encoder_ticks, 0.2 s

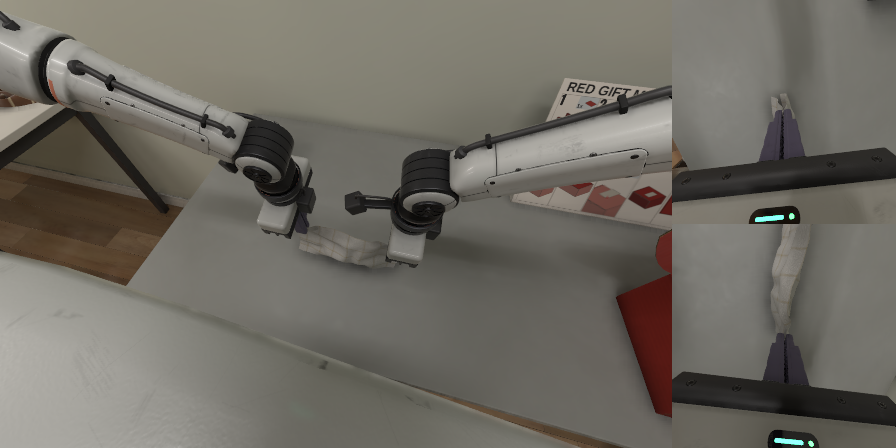R joints 107 6 -125 104 84 -54 6, 437 -8 101, 24 2 -97, 97 6 24, 2. L joints 104 44 -124 122 69 -62 -4, 426 192 101, 24 1 -97, 97 5 24, 2. Torso joints 397. Base. Head 18 55. Camera 138 23 575, 55 18 -82, 31 -95 0
3270,2117,622,3233,3003,1429,2111,2,3226,2547,633,3437,2838,1341,2008,2,397,0,0,2048,2253,2674

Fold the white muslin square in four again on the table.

3265,2104,602,3253,2975,1446,2157,1,3206,2549,622,3457,2797,1343,2043,1,396,0,0,2048,2253,2674
